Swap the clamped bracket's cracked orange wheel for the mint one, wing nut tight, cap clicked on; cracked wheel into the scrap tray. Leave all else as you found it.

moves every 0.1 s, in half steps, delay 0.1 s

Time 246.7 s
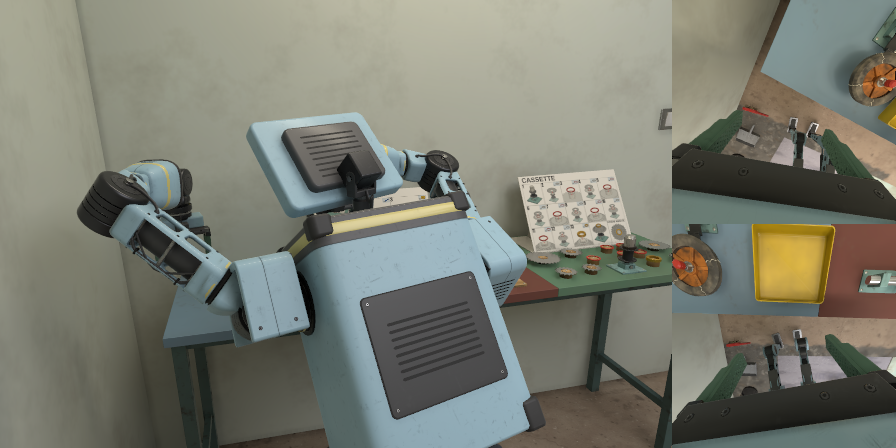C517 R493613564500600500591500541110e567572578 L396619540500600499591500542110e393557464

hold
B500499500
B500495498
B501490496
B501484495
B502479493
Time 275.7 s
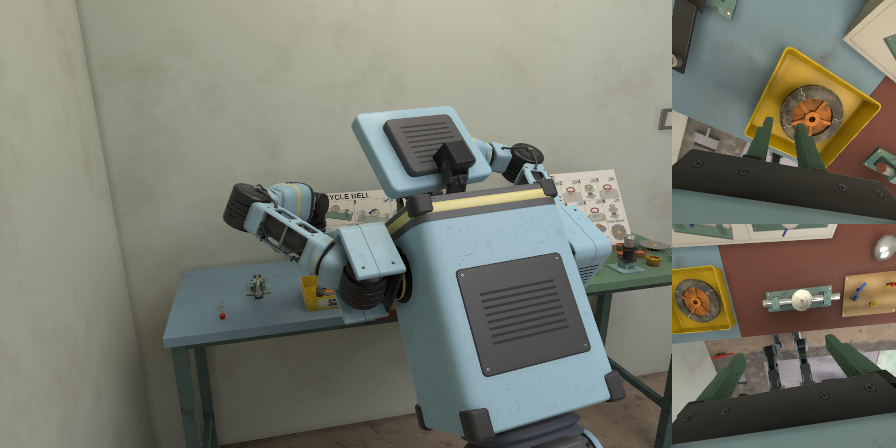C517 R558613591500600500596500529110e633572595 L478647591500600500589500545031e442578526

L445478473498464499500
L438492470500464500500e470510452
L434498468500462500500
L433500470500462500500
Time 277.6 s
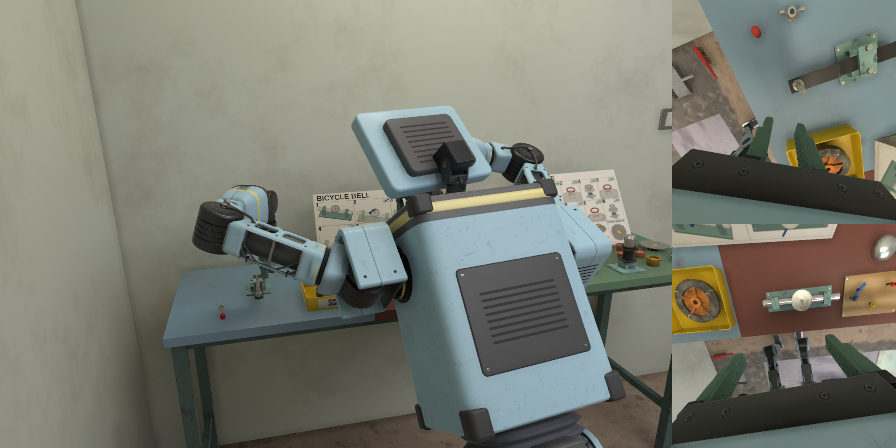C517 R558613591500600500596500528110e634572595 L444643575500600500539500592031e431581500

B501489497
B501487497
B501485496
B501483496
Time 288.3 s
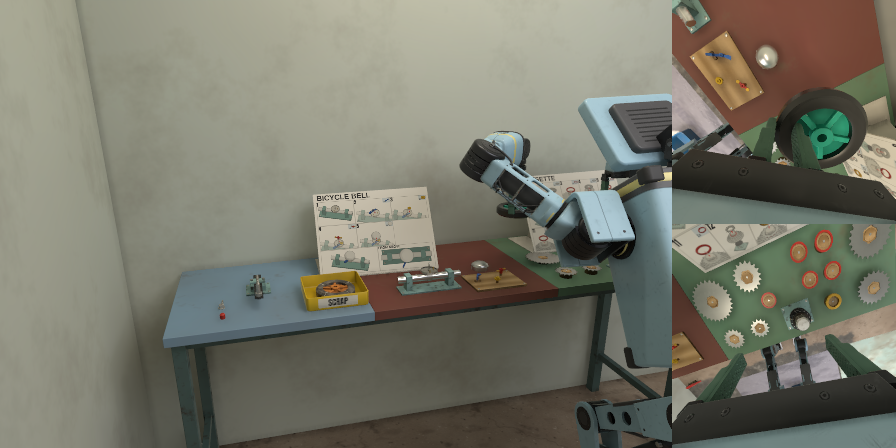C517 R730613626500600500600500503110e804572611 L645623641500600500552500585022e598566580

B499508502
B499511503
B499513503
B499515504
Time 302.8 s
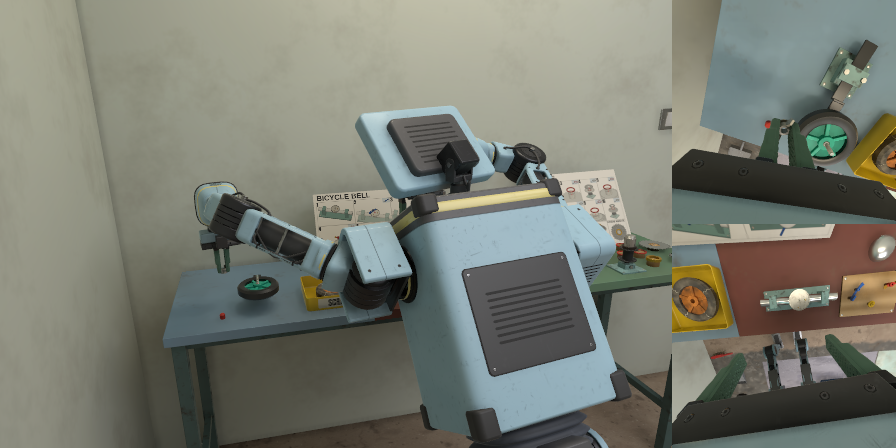C517 R560613590500600500596500529110e635572595 L413640584499600500594501534013e437578510

L588498494
L577502496
L556508498
L536514498
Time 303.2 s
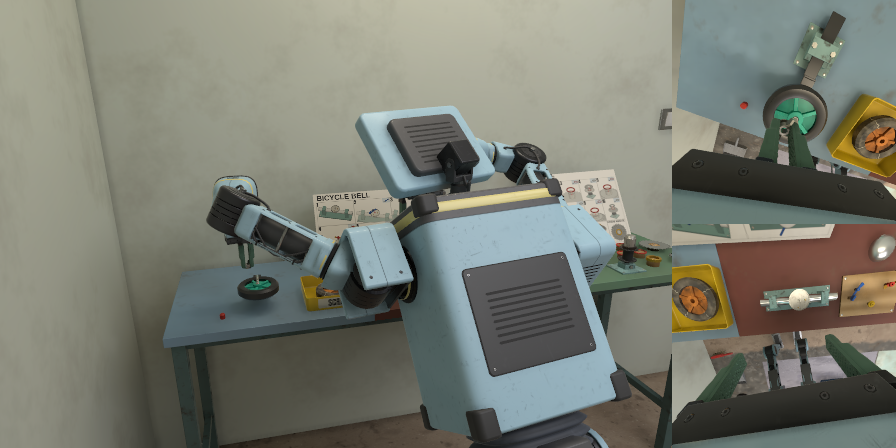C517 R560613590500600500596500529110e635572595 L431639583499600500594501534013e438574507

L516512499
hold
hold
hold
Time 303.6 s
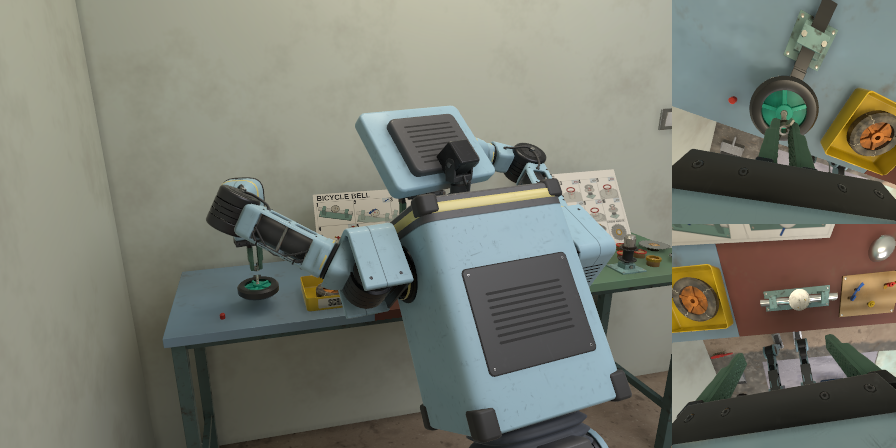C517 R560613590500600500596500529110e635572595 L434641583500600500594500534013e438574507

hold
L500510500
L500520500
L501520498
L500514500
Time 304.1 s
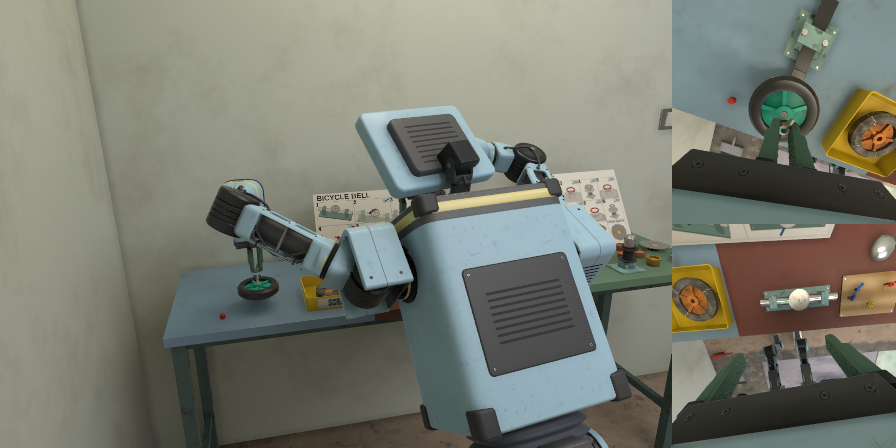C517 R560613590500600500596500529110e635572595 L434644583500600500594500534013e437575507

L500512500
L500510500
L500506500
hold
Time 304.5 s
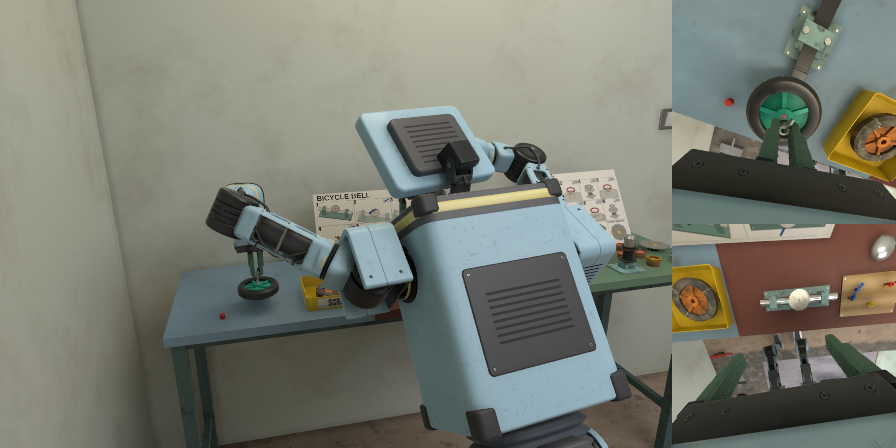C517 R560613590500600500596500529110e635572595 L434646583500600500594500534013e437576507

hold
hold
L500512500
L500522500
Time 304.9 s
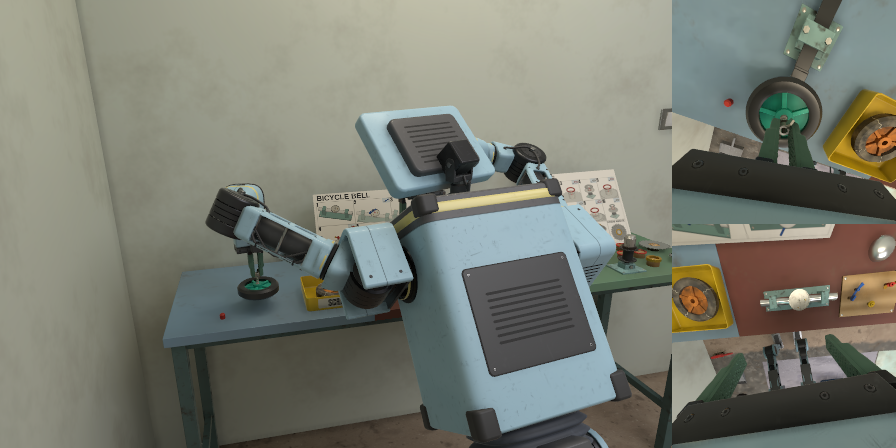C517 R560613590500600500596500529110e635572595 L434647583500600500594500534013e437576507

L500524500
L500516500500508500500
L500506500500544500500
L501500498500584500500
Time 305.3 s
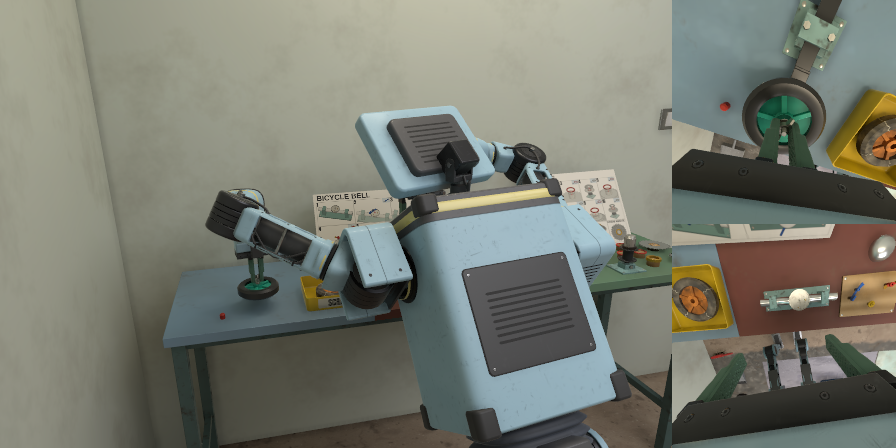C517 R560613590500600500596500529110e635572595 L434651583500600500598500521013e436578508

L501500498500604500500
L501500498500600500500
L501500498500566500500
hold
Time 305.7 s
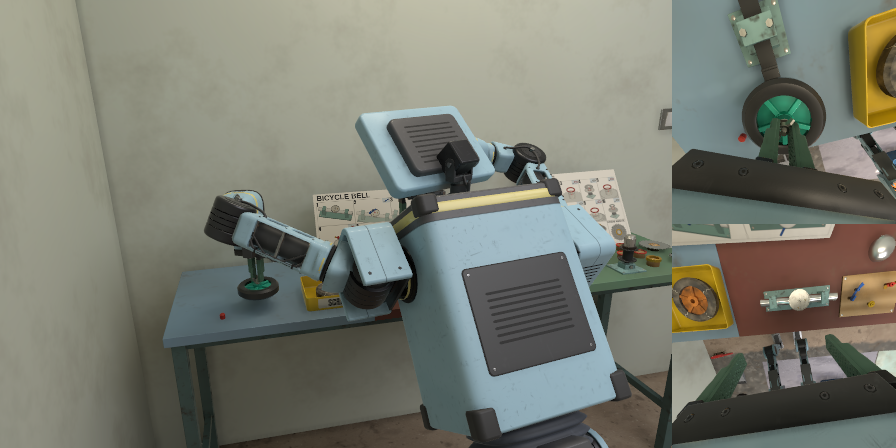C517 R560613590500600500596500529110e635572595 L434651583500600500592500460013e435580507

L500500500500504500500
hold
hold
L500500500500500500527
hold
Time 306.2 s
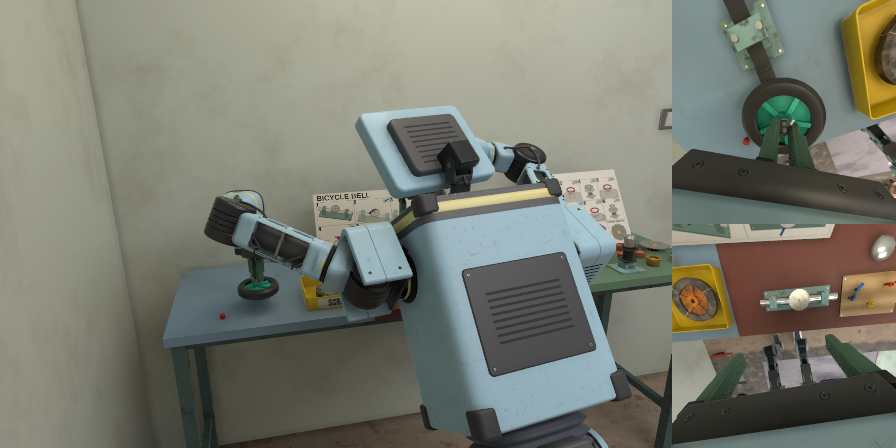C517 R560613590500600500596500529110e635572595 L434651583500600500590500456016e435581508

hold
hold
L503500502500498500500
L519500511500494500500
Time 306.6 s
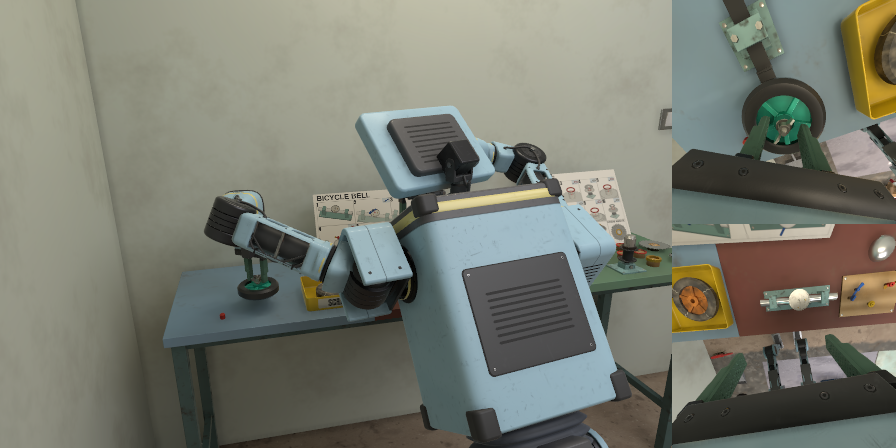C517 R560613590500600500596500529110e635572595 L434651583500600500590500456040e435580508

L537500521500490500500
L543500516500488500500
L539500503500486500500
L530500485500486500500
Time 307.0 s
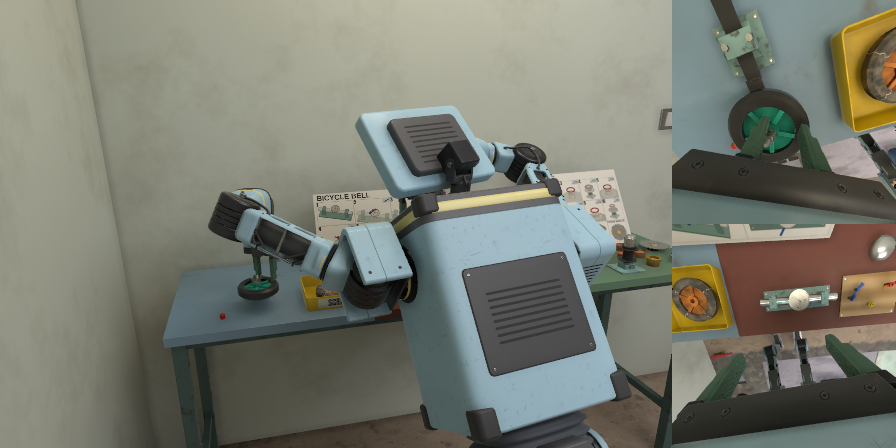C517 R560613591500600500596500529110e635572595 L441651586500600500593500463040e437579511

L522500469500488500500
L507500459500488500500
L491500457501486498500
L477500464498486499500
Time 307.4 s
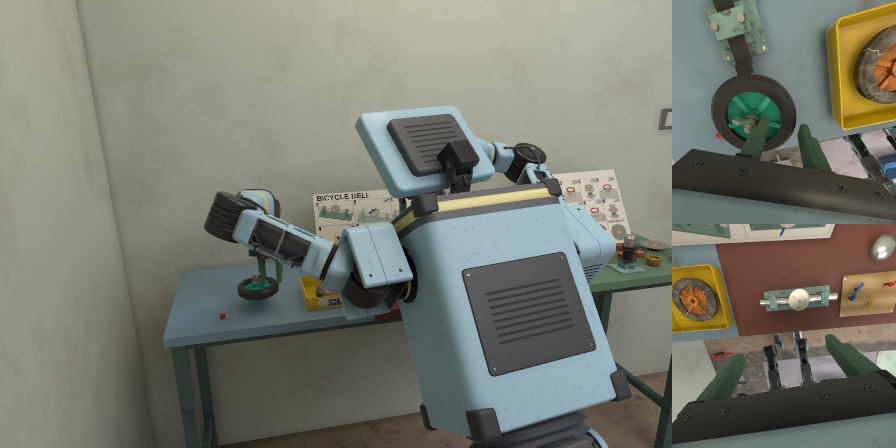C517 R560613591500600500596500529110e635572595 L445651580500600500596500471040e436578506

L466500476498486499500
L462500498500486500500
L465502514500486500500
L474502533499486502500
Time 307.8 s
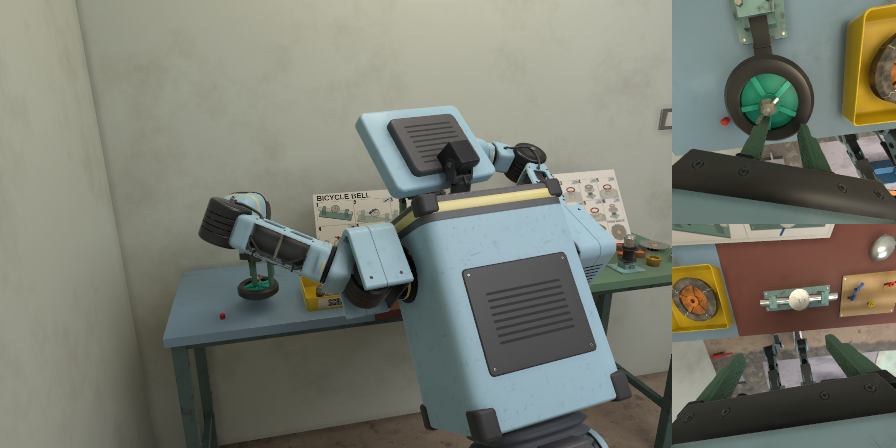C517 R560613590500600500596500529110e635572595 L438651577501600500598499481040e434579501

L488502545499488502500
L504500550500488500500
L518500547503488500500
L528500532502488501500
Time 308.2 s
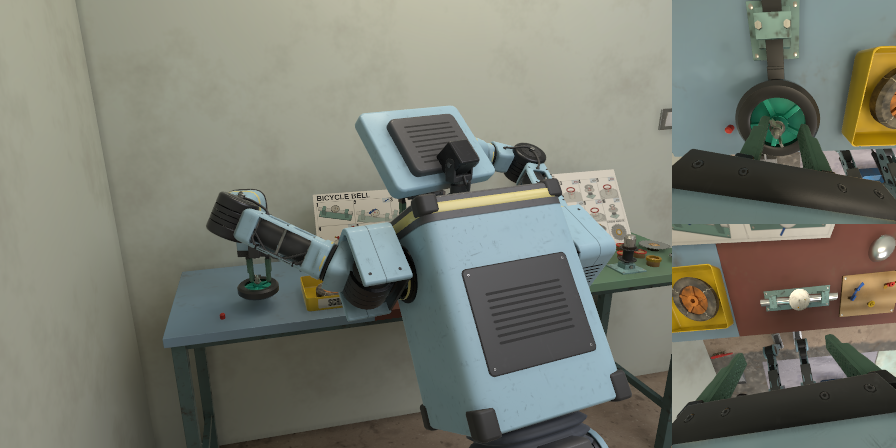C517 R560613590500600500596500529110e635572595 L437651585501600500600499491040e437579509

L537500514500486500500
L536498494500486500500
L533500477501488498500
L519500462500488500500
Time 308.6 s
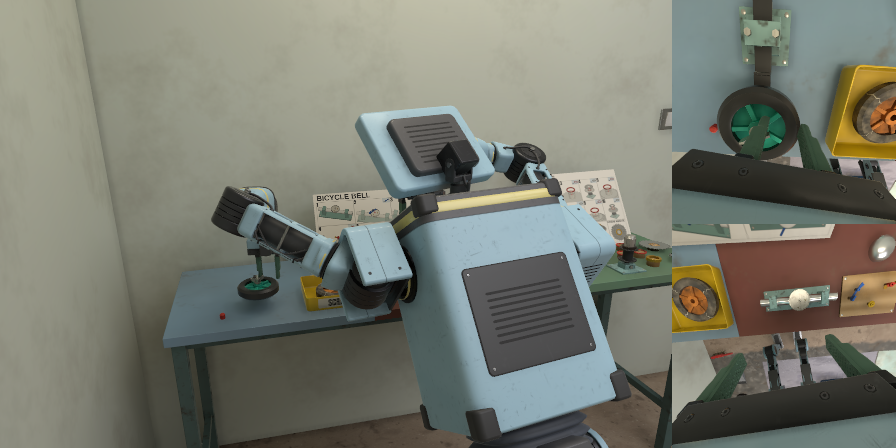C517 R560613591500600500596500529110e635572595 L444651586500600500600500502040e439576512

L504500456500486500500
L487500459498486499500
L475500470498488499500
L465500487500488500500
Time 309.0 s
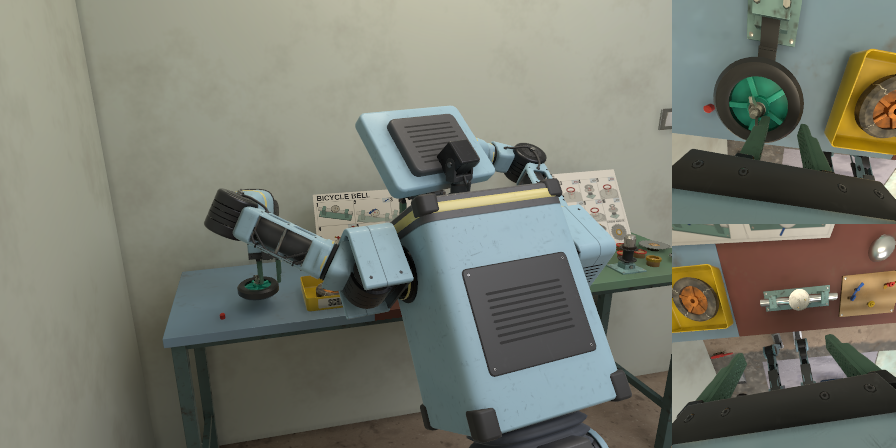C517 R560613590500600500596500529110e635572595 L443651579500600500599500510040e437576506

L462502505500486500500
L465502522500486500500
L475502539500486500500
L490500549500486500500
